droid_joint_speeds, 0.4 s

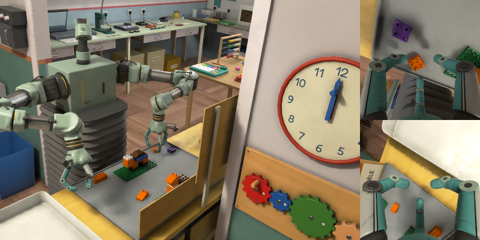R joints 108 65 -114 125 -142 87 40, 497 -353 934, 46 -14 -88, -89 -2 -46, 47, tips 0 -32 132, 27 16 133, -27 15 132. L joints 87 45 -100 132 -131 99 24, 362 182 847, 0 0 -100, 84 -55 0, 65, tips 0 41 146, 35 -20 146, -35 -20 147. Torso joints 324. Base. Camera 1359 -930 1723, -55 71 -44, 76 64 8

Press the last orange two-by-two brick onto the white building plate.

[0.00, 0.00, 0.00, 0.00, 0.00, 0.00, 0.00, 0.67, 0.000, 0.000, 0.000, 0.000, 0.000, 0.000, 0.000, 0.000, 0.000, -0.07, 0.00, -0.04, -0.01, -0.08, -0.04, 0.02, 0.69, 0.000, -0.029, 0.000, -0.026, 0.015, 0.000, 0.027, 0.015, 0.000, 0.000, 0.000, 0.000, 0.000]
